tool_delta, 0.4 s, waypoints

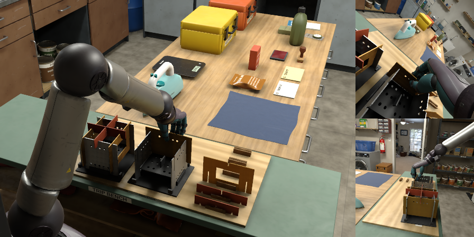R -15 756 1101, 4 99 11, 25 -12 96, 0, tips 16 39 124, 23 52 125, 4 50 125, -12 48 122, -28 49 109. Base. Camera 886, 1 53 85, 100 -2 0

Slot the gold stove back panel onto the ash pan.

R500499511502500501500t500520492i497486493m500496498r500497499l500501500 B500500500
